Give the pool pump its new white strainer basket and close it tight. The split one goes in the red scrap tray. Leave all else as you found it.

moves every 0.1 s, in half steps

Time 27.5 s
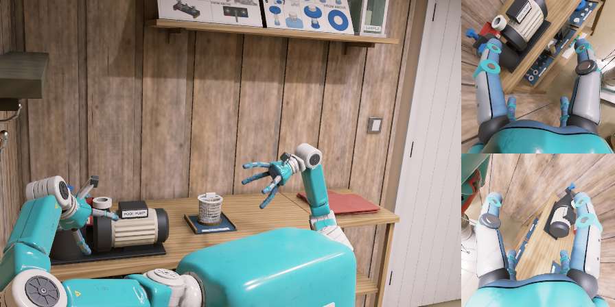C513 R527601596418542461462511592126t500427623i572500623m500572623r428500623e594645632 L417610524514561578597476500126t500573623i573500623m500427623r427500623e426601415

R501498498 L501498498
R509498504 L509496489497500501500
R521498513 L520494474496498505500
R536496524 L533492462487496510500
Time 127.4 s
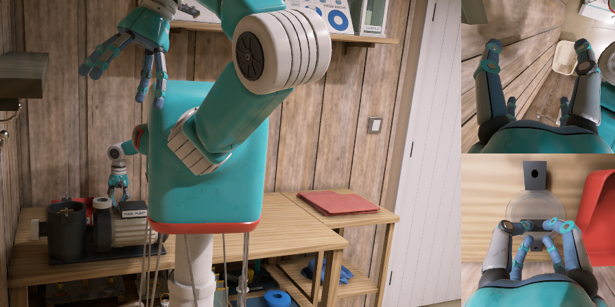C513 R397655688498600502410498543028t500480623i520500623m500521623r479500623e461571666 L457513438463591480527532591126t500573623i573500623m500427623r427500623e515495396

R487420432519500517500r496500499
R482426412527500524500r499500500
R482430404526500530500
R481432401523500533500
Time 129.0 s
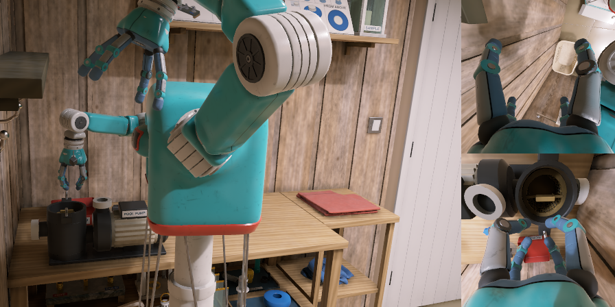C513 R379613604497600501410497544035t500476623i524500623m500524623r476500623e430571657 L456513437463591480527532591126t500573623i573500623m500427623r427500623e516495396

R488522452e458500472
R495526481499500497500e487502490
R502516496
hold
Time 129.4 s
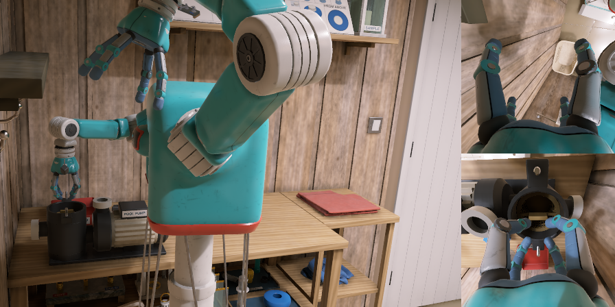C513 R377618597501600500410500544035t500476623i524500623m500524623r476500623e424572652 L457513437463591480527532591126t500573623i573500623m500427623r427500623e516495396

hold
R500498500
R500502500
R500516500499496502500
R503534499499492502500
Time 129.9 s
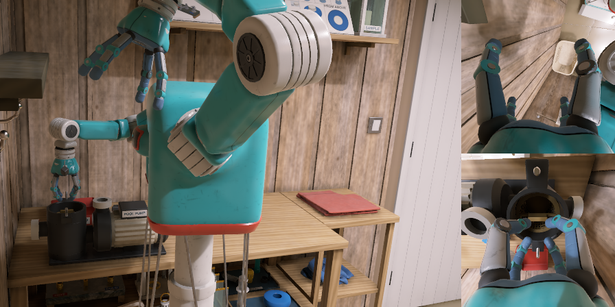C513 R377620597500600500410500543035t500476623i524500623m500524623r476500623e424573652 L457513437463591480527532591126t500573623i573500623m500427623r427500623e516495396

R503550499500492500500
R502556501500494500500
R500544500
R500530500
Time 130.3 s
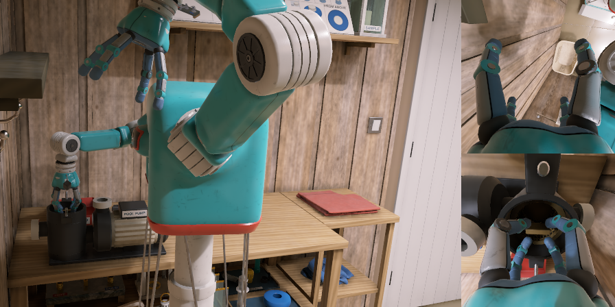C513 R377631597500600500408500539035t500476623i524500623m500524623r476500623e426577651 L457513437463591480527532591126t500573623i573500623m500427623r427500623e516495396

hold
R500502500
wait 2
Rt500503500i496500500m500496500r504500500
Rt500504500i495500500r505500500
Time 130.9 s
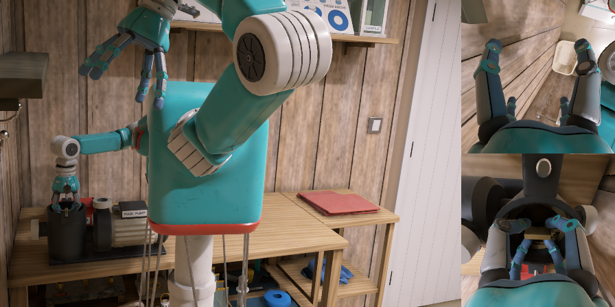C513 R377633597500600500408500539034t500476623i524500623m500524623r476500623e427578651 L457513437463591480527532591126t500573623i573500623m500427623r427500623e516495396

Ri495500500m500496500r505500500
Rt500504501i495500500m500495500r505500500
R502498501t500504501i495500500r505500500
Rt500504500i495500500m500495500r506500500
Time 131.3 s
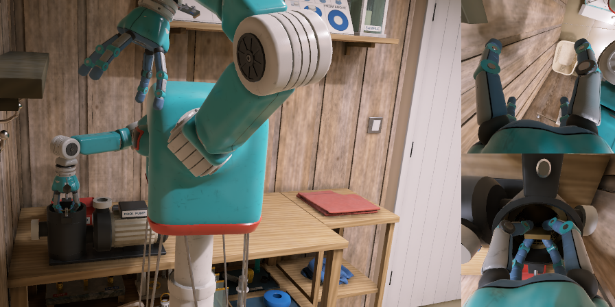C513 R377633597500600500408500539024t500481623i518500623m500519623r482500623e427578651 L457513437463591480527532591126t500573623i573500623m500427623r427500623e516495396

Rt500506500i495500500m500495500r506500500
Rt500506500i495500500m500495500r506500500
Rt500501500i494500500m500497500r502500500
Rt500507496i490500495m500490495r511500494
Rt500519488i475500482m500474483r527500481
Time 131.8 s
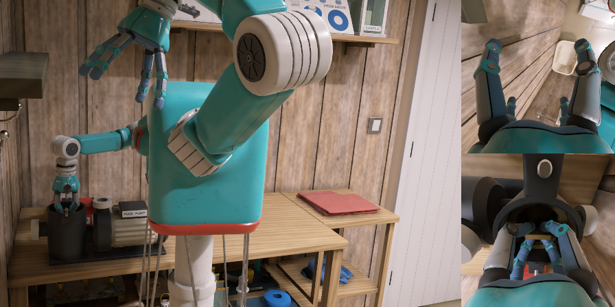C513 R377633597499600500408499539017t500485624i513500624m500515624r486500624e427578651 L457513437463591480527532591126t500573623i573500623m500427623r427500623e516495396

Rt500528479i464500467m500463468r538500466
R500496500t500528478i463500465m500463466r538500464
R500490500m500463466
R500480500t500526480
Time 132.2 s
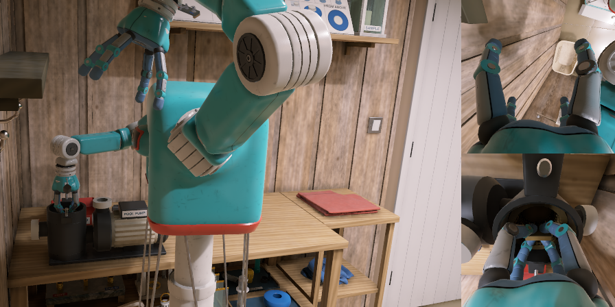C513 R377633597500600500408500539011t500488622i512500622m500513622r488500622e427578651 L457513437463591480527532591126t500573623i573500623m500427623r427500623e516495396

R500462500r537500465
R500446500
R503424499
R502404501
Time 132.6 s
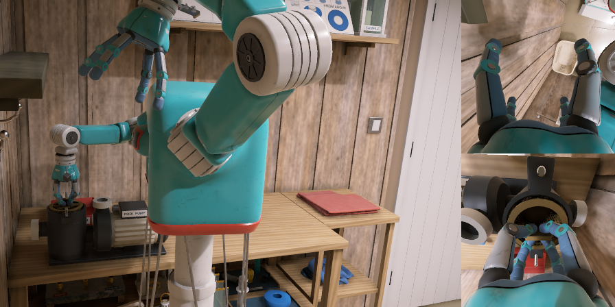C513 R377621597499600500408499539011t500488622i512500622m500513622r489500622e425573652 L457513437463591480527532591126t500573623i573500623m500427623r427500623e516495396

R500392500e473438513
R499390502e472408521
R499396508e481408520
R496412520501504498500e493422517
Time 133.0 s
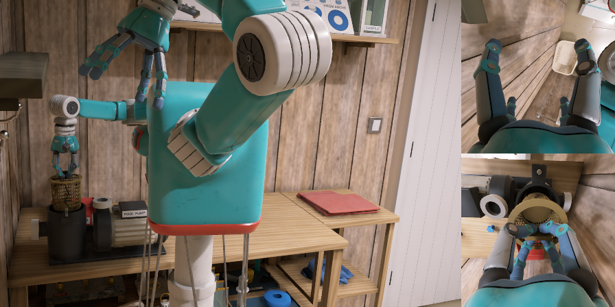C513 R377599598499600500408499540011t500488622i512500622m500513622r489500622e420556656 L456513437463591480527532591126t500573623i573500623m500427623r427500623e516495396

R489438552501512498500e519428527
R480464585500518500500e540438534
R475484602500524500500e549454533
R475496607500526500500
